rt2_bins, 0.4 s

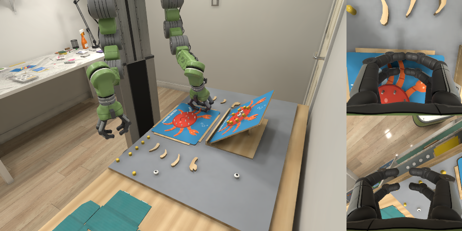R 419 -394 74, 0 0 -100, 16 99 0, 19, tips 18 -17 130, 18 17 130, -18 17 131, -18 -18 131. L 454 65 21, -12 32 -94, 94 35 0, 0, tips 18 8 131, 18 -5 130, -18 -16 129, -18 8 129. Base. Camera 1124 -624 580, -68 51 -53, 63 78 -6

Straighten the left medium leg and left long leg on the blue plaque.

0 128 128 128 128 128 128 218 128 128 128 128 128 128 128 128 128 128 128 128 128 128 128 128 128 128 255 128 131 128 128 124 128 128 128 128 128 130 128 128 128 128
